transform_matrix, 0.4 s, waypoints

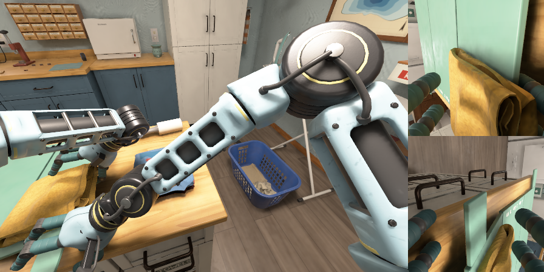R 326 205 892, 1 81 -59, 1 59 81, 76, tips 18 -46 131, 19 46 131, -19 46 131, -19 -45 131. L 521 222 907, 1 81 -58, -1 -58 -81, 68, tips 18 42 131, 19 -42 131, -19 -42 131, -19 42 132. Base. Camera 137 -26 1252, 76 -24 -60, -30 -95 0
right matrix: -1.000 0.012 0.011 0.326 0.016 0.587 0.809 0.205 0.003 0.809 -0.588 0.892; gripper: 0.076; thumb: 0.018 -0.046 0.131; index: 0.019 0.046 0.131; middle: -0.019 0.046 0.131; ring: -0.019 -0.045 0.131
left matrix: 1.000 -0.009 0.008 0.521 -0.012 -0.585 0.811 0.222 -0.003 -0.811 -0.585 0.907; gripper: 0.068; thumb: 0.018 0.042 0.131; index: 0.019 -0.042 0.131; middle: -0.019 -0.042 0.131; ring: -0.019 0.042 0.132
base: 0.000 0.000 0.000

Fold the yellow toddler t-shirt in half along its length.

right matrix: -1.000 0.011 0.013 0.333 0.017 0.588 0.809 0.206 0.001 0.809 -0.588 0.892; ring: -0.019 -0.046 0.132
left matrix: 1.000 -0.009 0.008 0.520 -0.011 -0.585 0.811 0.222 -0.003 -0.811 -0.585 0.907; gripper: 0.067; thumb: 0.018 0.041 0.131; middle: -0.019 -0.043 0.131; ring: -0.019 0.041 0.131
